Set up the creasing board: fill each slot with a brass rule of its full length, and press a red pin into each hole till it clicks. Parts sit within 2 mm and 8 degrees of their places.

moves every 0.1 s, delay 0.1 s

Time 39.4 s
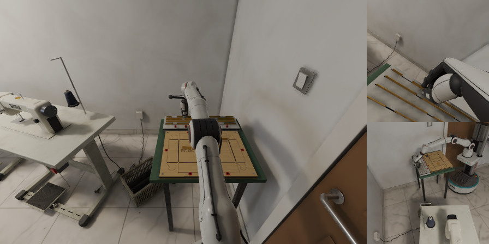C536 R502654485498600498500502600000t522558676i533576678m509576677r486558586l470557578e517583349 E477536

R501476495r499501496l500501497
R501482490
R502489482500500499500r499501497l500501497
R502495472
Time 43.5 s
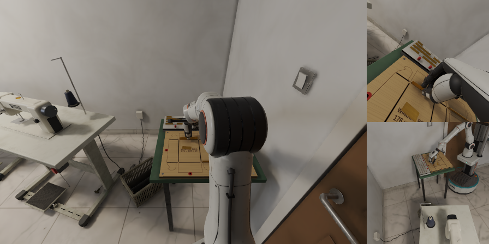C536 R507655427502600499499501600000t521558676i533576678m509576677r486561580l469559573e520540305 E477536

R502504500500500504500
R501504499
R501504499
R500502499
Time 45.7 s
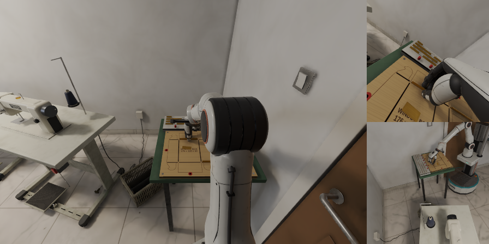C536 R508656428498600499499501600005t521553676i533580678m509580677r486561580l469559573e521540305 E477536

R500483499m500501500r500498505l501496505
R500488496r500497510l500499506
R499494490501502501500l500499504
R498498479501504502500r500500505
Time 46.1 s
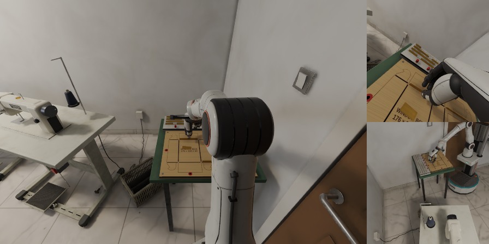C536 R508651427498600499499501600006t521553676i533581678m509580677r486558588l469557578e521539302 E477536

R497499468501506503500r500500503l501500502
R497500462502507504500r500500503l501500502
R496502460502507504500l501500502
R497503467501506504500r500500502l500500502
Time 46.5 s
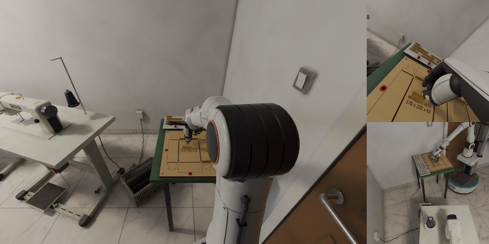C536 R506651411492600504510497599006t521553676i533581678m509581677r486558593l470556581e522535286 E477536

R498503477500504503500l500500503
R499501489
R499500496
hold
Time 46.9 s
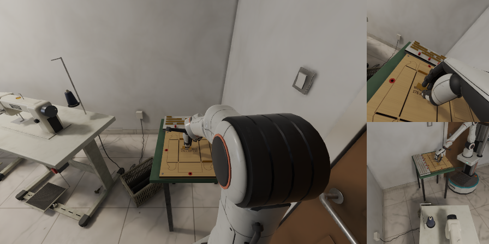C536 R505652405490599505514497599006t521553676i533581678m509581677r486558594l469556584e522534281 E477536

hold
R500500500l501499500
Rt508502501i502509502m500502501
Rt541519494i505540503m501519508r500498511l500500502
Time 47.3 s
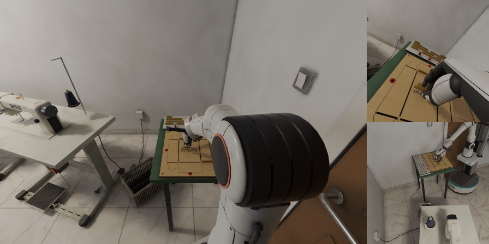C536 R505652405490599504514497599007t523553677i534583678m509581678r486557594l470555584e522534281 E477536

Rt564542475i506588487m501574506r497516553l498502527
Rt559563453i505596470m499615481r491580575l488536559
Rt523569441i499572463m496605461r489640534l476598547
Rt493553453i497533474m496560463r493625488l475614504
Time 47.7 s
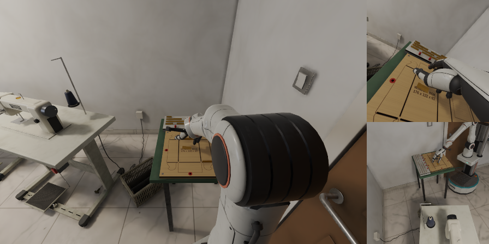C536 R505652405490599504514497599053t596617631i540688654m508695666r477637672l459596647e522534281 E477536

Rt487529474m498514488r499553479l485567485
Rt493509491i497500501r501511492l498517489
Rt499488509i490465527m499465523r501485511l500499501
Rt492467519i486419540m499394519r503428522l503473514
